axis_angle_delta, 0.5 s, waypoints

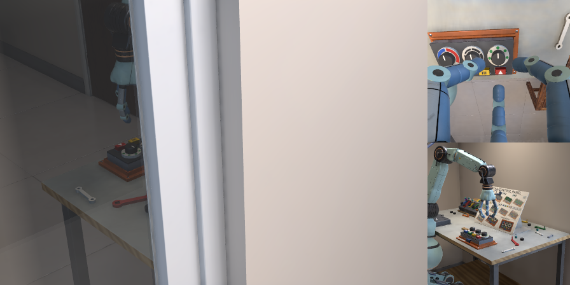R 157 -417 172, 0 -1 -100, -54 -84 1, 41, tips 0 -29 147, 25 14 146, -25 14 147. Base. Camera 1582 -1351 905, -69 58 -44, 66 75 -4

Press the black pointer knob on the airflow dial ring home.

done
